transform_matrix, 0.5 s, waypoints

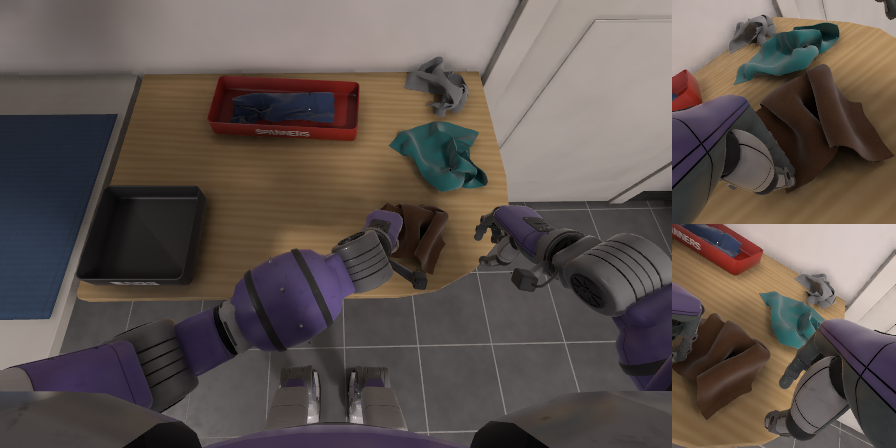R 282 -254 107, -2 14 -99, 100 2 -1, 16, tips 15 25 125, 15 68 125, 6 43 74, -10 40 66. L 314 -106 15, -4 -14 -99, -96 28 0, 0, tips 13 -44 124, 16 -52 126, 7 -44 67, -10 -42 60. Base. Head 0 66. Camera 89 0 639, 41 0 -91, 0 -100 0
right matrix: -0.017 1.000 -0.017 0.282 0.990 0.019 0.142 -0.254 0.142 -0.014 -0.990 0.107; gripper: 0.016; thumb: 0.015 0.025 0.125; index: 0.015 0.068 0.125; middle: 0.006 0.043 0.074; ring: -0.010 0.040 0.066
left matrix: -0.272 -0.961 -0.038 0.314 -0.952 0.275 -0.137 -0.106 0.142 -0.001 -0.990 0.015; gripper: 0.000; thumb: 0.013 -0.044 0.124; index: 0.016 -0.052 0.126; middle: 0.007 -0.044 0.067; ring: -0.010 -0.042 0.060
base: 0.000 0.000 0.000
head: -0.001 1.153

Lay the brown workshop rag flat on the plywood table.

right matrix: -0.017 1.000 -0.017 0.282 0.990 0.019 0.142 -0.253 0.142 -0.014 -0.990 0.107; gripper: 0.015; thumb: 0.015 0.026 0.125; middle: 0.006 0.043 0.075
left matrix: -0.271 -0.962 -0.042 0.311 -0.952 0.274 -0.132 -0.065 0.139 0.004 -0.990 0.013; thumb: 0.017 -0.063 0.117; index: 0.020 -0.030 0.116; middle: 0.007 -0.045 0.063; ring: -0.010 -0.043 0.056
head: -0.001 1.150
